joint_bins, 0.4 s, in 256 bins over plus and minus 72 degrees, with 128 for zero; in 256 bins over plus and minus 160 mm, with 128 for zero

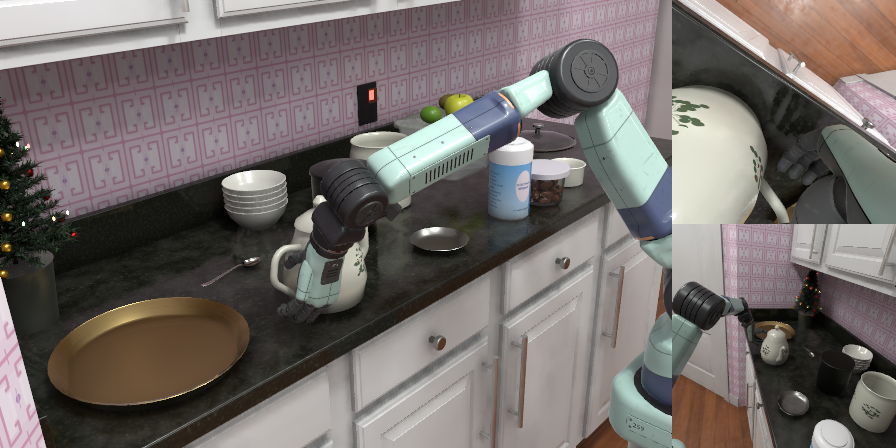R joints 67 35 45 82 -56 59 -92, 448 -474 77, 0 -92 -39, 16 39 -91, 50, tips 15 14 124, 21 79 125, 4 80 125, -13 80 121, -28 82 109. Camera 1059 313 583, -62 -69 -38, -73 68 -5

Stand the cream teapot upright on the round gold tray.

118 130 115 132 101 123 145 134 128 128 128 128 128 128 128 128 128 128 128 128 128 128 128
